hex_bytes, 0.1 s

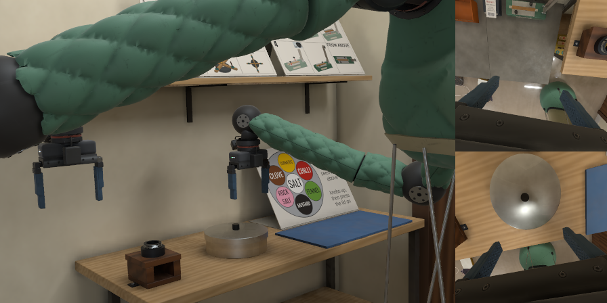R 53 288 1521, 0 100 0, 78 0 62, 110. L -341 212 1113, 0 100 0, 86 0 52, 110. Base. Camera 1295, 0 11 99, 100 4 0

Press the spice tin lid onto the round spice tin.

done
